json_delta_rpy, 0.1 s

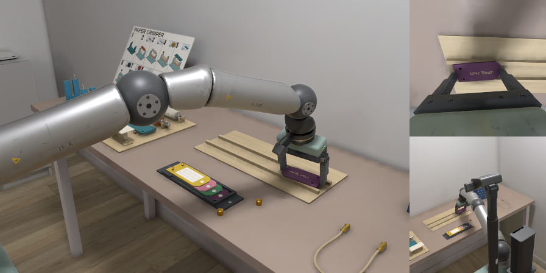R 797 -211 827, 30 4 -95, -13 99 0, 101. Base. Camera 41 -652 1315, 62 67 -42, 73 -68 0

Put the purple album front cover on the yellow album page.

{"arm": {"position": {"x": 0.1, "y": 0.2, "z": 5.9}, "grip": 0.89}}
